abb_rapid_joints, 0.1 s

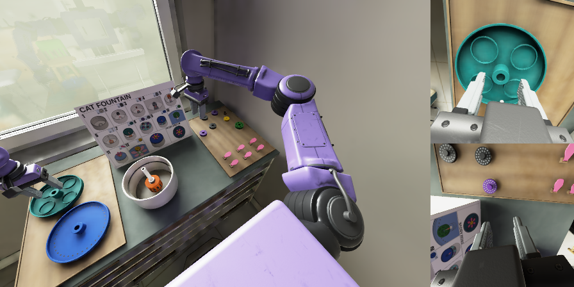R joints 110 39 74 73 -38 -112 142, 600 -259 198, -1 0 -100, -96 -28 1, 38. L joints 102 32 48 43 -29 -89 29, 652 389 65, -1 -1 -100, 1 -100 1, 56. Torso joints 730. Base. Head -32 50. Camera 116 -41 612, 54 -35 -77, -54 -84 0
T_ROB_R: MoveAbsJ [110.0,39.5,73.8,72.8,-37.9,-112.1,141.6], vmax, fine, tool0;
T_ROB_R: g_MoveTo 37.9;
T_ROB_L: MoveAbsJ [101.7,31.8,47.7,43.1,-29.2,-89.3,29.2], vmax, fine, tool0;
T_ROB_L: g_MoveTo 56.2;
Set_torso [730.0];
Set_base [0.0,0.0,0.0];
Set_head [-32.5,50.0];

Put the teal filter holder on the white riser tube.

T_ROB_R: MoveAbsJ [110.9,39.6,72.2,73.0,-37.6,-110.4,147.8], vmax, fine, tool0;
T_ROB_L: MoveAbsJ [97.3,30.2,47.9,38.8,-29.7,-85.9,25.9], vmax, fine, tool0;
Set_head [-32.4,50.1];
